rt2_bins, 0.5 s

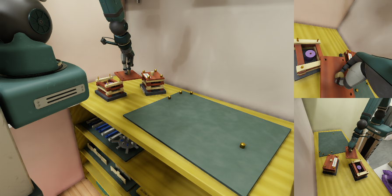R 541 152 170, -12 -3 -99, 95 27 -12, 8, tips 16 30 125, 16 61 126, 6 45 63. Base. Camera -106 -461 424, 72 55 -42, 60 -80 -1

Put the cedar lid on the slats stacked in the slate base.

0 123 215 127 130 126 168 255 128 128 128 128 128 128 128 128 128 128 128 128
